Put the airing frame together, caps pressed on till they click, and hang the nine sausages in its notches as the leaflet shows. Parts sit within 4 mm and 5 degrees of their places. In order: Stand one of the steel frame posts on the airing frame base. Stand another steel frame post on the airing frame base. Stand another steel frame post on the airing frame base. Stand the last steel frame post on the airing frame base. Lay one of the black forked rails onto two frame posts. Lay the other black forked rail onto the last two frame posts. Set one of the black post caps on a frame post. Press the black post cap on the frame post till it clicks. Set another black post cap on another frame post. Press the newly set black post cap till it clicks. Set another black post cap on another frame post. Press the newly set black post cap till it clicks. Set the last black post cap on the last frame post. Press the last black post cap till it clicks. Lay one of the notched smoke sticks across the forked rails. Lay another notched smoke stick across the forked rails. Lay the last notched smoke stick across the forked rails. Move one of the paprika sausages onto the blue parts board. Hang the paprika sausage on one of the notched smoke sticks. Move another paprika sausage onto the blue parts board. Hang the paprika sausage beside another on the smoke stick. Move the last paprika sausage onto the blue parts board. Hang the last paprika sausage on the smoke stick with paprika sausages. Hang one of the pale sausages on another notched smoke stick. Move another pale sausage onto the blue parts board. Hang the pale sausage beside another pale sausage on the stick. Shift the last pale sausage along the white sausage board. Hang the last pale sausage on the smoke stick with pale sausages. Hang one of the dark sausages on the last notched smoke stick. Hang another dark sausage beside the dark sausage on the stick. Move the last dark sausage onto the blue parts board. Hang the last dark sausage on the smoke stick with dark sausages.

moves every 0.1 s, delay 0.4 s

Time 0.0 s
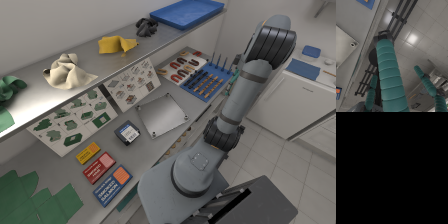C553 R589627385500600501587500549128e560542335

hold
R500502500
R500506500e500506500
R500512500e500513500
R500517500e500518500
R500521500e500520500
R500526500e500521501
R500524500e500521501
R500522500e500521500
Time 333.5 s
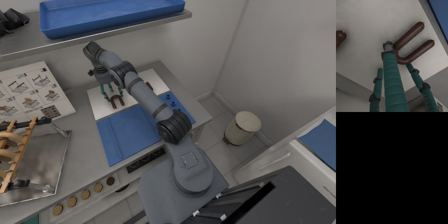C553 R409657405499600502549502413083e452585363

hold
R500499501501500500500
R500494501503500501500
R500488500506501503500
R501482499511500506506
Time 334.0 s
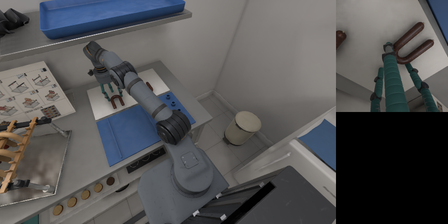C553 R409657405499600501549501413075e452585363

R502479498514500508500
R503479493515500509500
R502480486514500508500
R502480471511501506500
R503480459509502504500
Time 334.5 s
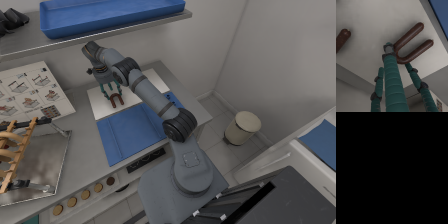C553 R409652405493599515548516414075e463574357

R499479453509503503500
R494476452510503503500
R488473454511504503500
R484471456512504504500
R480470458513504504500
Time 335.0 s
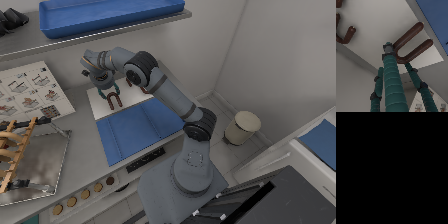C553 R410640391481590538542543420075e478562338

R479469458513505504500
R478468460514505505500
R476467461515505505500
R475466462515505505500
R473466463515505505500
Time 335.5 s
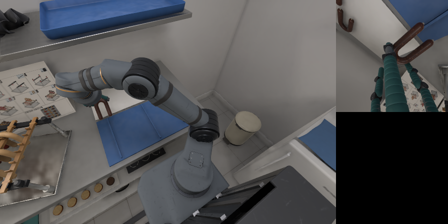C553 R403625367477577559532563429075e476557319

R471466465515505505500
R469465467516505505500
R468465469516505505500
R468466471516505506500
R474473476513504505500
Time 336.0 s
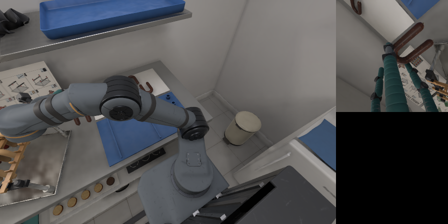C553 R391608348476559577520581444075e465559306

R482481483509503503500
R491490492505502501500
hold
hold
hold
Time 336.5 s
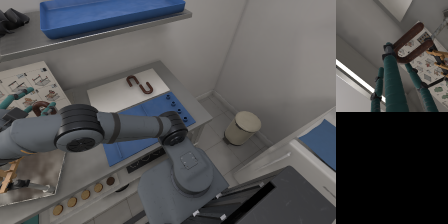C553 R374589331480533592507594468075e442566287

hold
B500501500
B500502500
B500504500
B500505500
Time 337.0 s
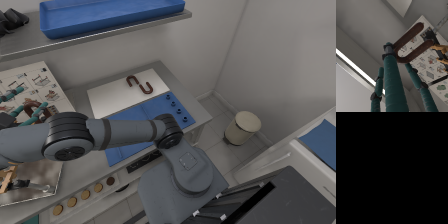C553 R373587330481530593506595471075e440566286

B500506500
B500507500
B500509500
B500510500
B500510500
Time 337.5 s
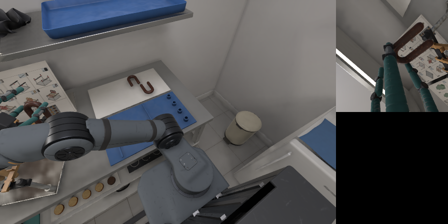C553 R373587330481530593506595470075e441566286

B500509500
B500509500
B500510500
B500509500
B500508500
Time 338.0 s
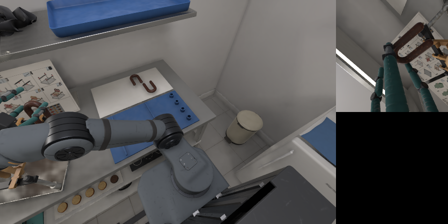C553 R373587330481530593506595470075e440566286

B500507500
B500506500
B500504500
B500503500
hold
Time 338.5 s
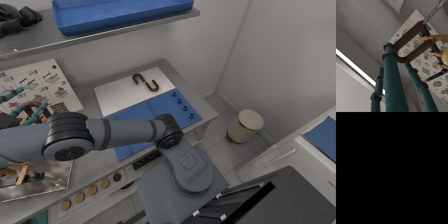C553 R373587330481530593506595470075e440566286

B500501500
B500502500
B500504500
B500506500
B500508500
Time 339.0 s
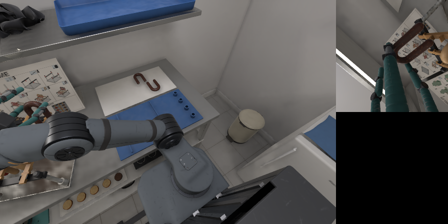C553 R373587330481530593506595470075e440566286

B500509500
B500509500
B500509500
B500510500
B500510500
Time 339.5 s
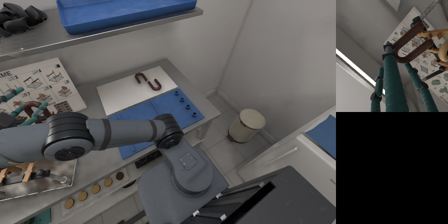C553 R373587330481530593506595470075e440566286

B500509500
B500507500
B500506500
B500504500
B500503500
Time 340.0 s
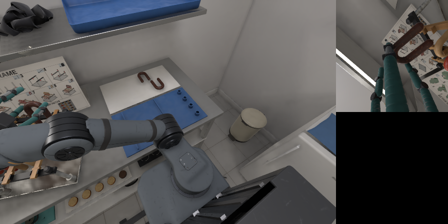C553 R373587330481530593506595470075e441566286

hold
hold
hold
R500504500
R499510500
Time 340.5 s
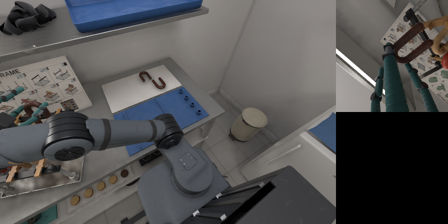C553 R373587330481530593506595470075e440566286

R499521500499500500500
R499531500
R499537500
R500539499
R501532499
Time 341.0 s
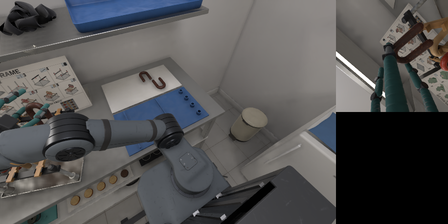C553 R373590330481530593506595470075e440567286

R500520499
R500510500
hold
hold
hold
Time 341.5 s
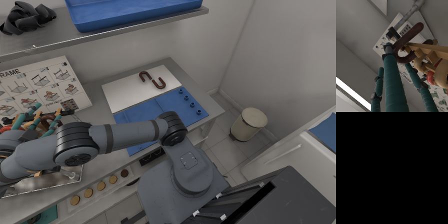C553 R372609330481530593506595470075e439577286

hold
R501502500
R501504500e501507501
R501508500e502510501
R500510501
R499508501e501509502
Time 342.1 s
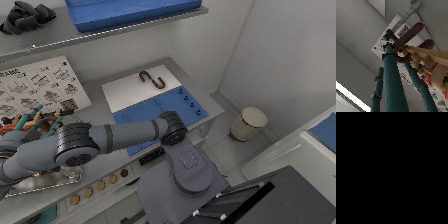C553 R372610330481531593506595469075e439578286

R500505501e501508502
R501503501e501505502
R500500501
hold
hold
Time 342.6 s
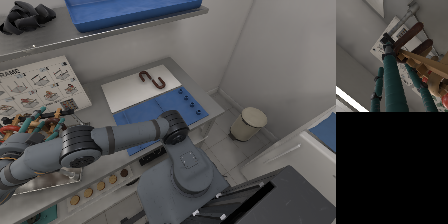C553 R372614330481531593506595469075e439583286

R500500500499500500510
R500500500499500500507
hold
R500499499501500500500
R501496496
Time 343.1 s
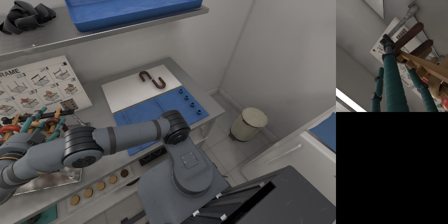C553 R372615331481531593506595469075e439583287

R503493493
R511487492
R520481492
R532478497
R542478501
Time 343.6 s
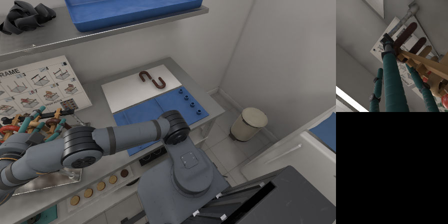C553 R373613329481531593506595470082e440582286

R546479504
R544482505
R534487505500501500500
R522491503
R510496502
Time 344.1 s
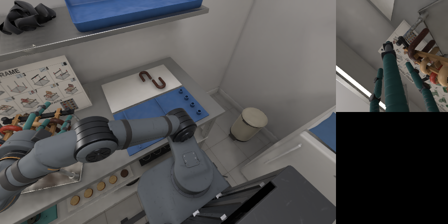C553 R391602327480531593506595470082e456569288

R503500501
hold
R500500500
hold
B500492500
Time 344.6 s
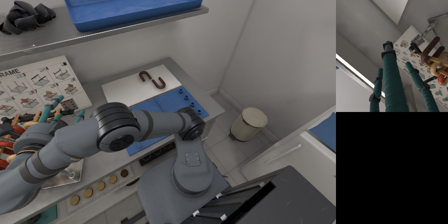C553 R402597329480531593506595469082e466563290

B500479500
B500465500
B500454500
B500446500
B500442500
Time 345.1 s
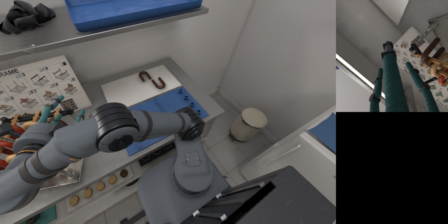C553 R402598329481531593506595470082e466563290

B499442500
B499446500
B500454500
B500464500
B500478500
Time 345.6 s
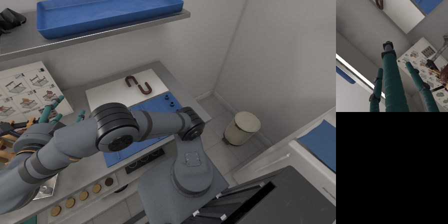C553 R402597329481531593506595469082e466563290

B500491500
hold
hold
hold
hold
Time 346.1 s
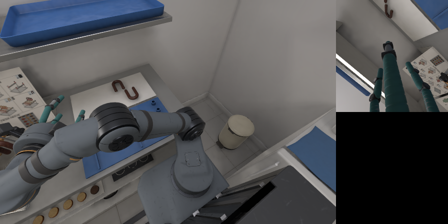C553 R402597329480531593506595469082e465563290

hold
hold
hold
R500501502500500499500
R501503505500501497500
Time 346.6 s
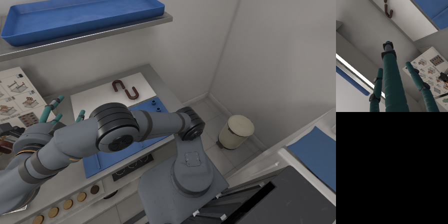C553 R402597329480531593506595469082e466563290

R502505510499502494500
R503508515498503490500
R504511520497504487500
R506514525496504485500
R508516528495504482500
R510518531493505479500
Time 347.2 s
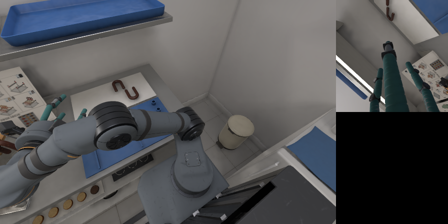C553 R403599332485533593512594468082e465563291

R511521532490505477500
R514523534488504476500e486506524
R517523534485503476500e489506528
R520523534482503476500
R520524533480501477500
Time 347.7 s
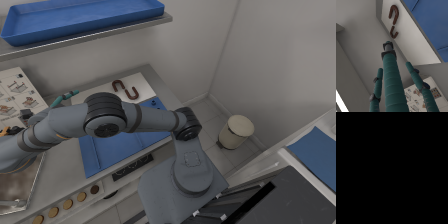C553 R407608347506544589540581457082e458564299

R520525531477500478500
R522524529475499480500
R523524526472497483500e496506536
R522523524471496486500e497509537
R522522522470495489500
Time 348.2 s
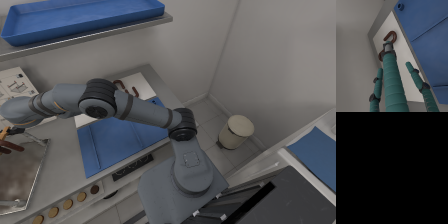C553 R418623367538563567567531433082e448567318

R520520519470494493500
R519518517470493497500
R517516516471492501500
R515515515473491504500
R514514514475491506500
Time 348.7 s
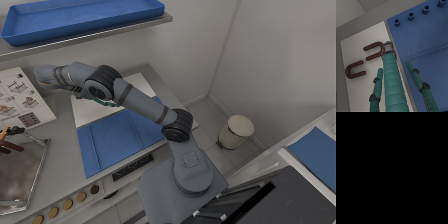C553 R430635380553579530574474438082e447571338

R512511513478491508500
R511509512481491510500e514502524
R510507512483492512500e515499521
R508506511485492512500e515502518
R507505511488492512500e514503516
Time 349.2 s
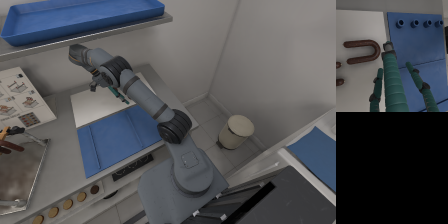C553 R439643388544589495585456470082e452574356

R507504510491493511500e514502514
R506502508493494510500e512501511
R505501507495495509500e510501510
R503501506496496507500e508502507
R503501505497498505500
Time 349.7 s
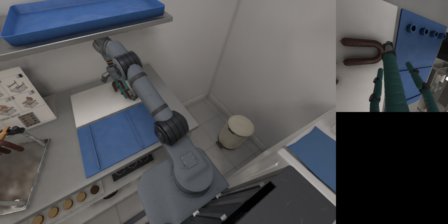C553 R443647394526593476596471494082e460575366

R502501503499499503500
hold
R500499500500500500500
hold
R500501500
